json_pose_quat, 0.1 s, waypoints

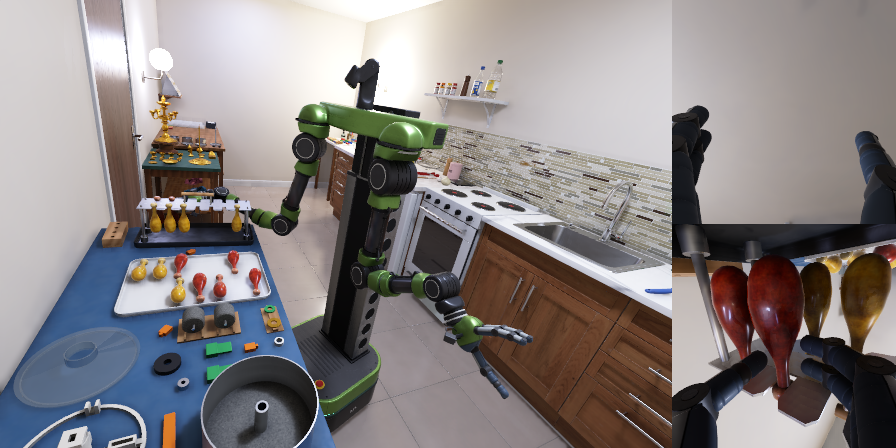R 536 -511 123, 84 55 0, -55 84 -1, 29, tips 0 -24 145, 12 23 147, -12 22 146. L 192 730 167, 22 97 8, 2 8 -100, 126, tips 0 75 145, 12 -74 147, -12 -74 147. Base. Camera 864 795 652, -65 -66 -39, -75 65 15
{"right": {"position": [0.536, -0.511, 0.123], "rotation": [0.678, -0.206, 0.678, 0.196], "gripper": 0.029, "thumb": [0.000, -0.024, 0.145], "index": [0.012, 0.023, 0.147], "middle": [-0.012, 0.022, 0.146]}, "left": {"position": [0.192, 0.730, 0.167], "rotation": [0.730, -0.675, 0.075, -0.081], "gripper": 0.126, "thumb": [0.000, 0.075, 0.145], "index": [0.012, -0.074, 0.147], "middle": [-0.012, -0.074, 0.147]}, "base": [0.000, 0.000, 0.000]}

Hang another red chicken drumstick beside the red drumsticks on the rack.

{"right": {"position": [0.507, -0.543, 0.128], "gripper": 0.030, "thumb": [0.000, -0.025, 0.145]}, "left": {"position": [0.192, 0.730, 0.168]}, "base": [0.000, 0.000, -0.001]}
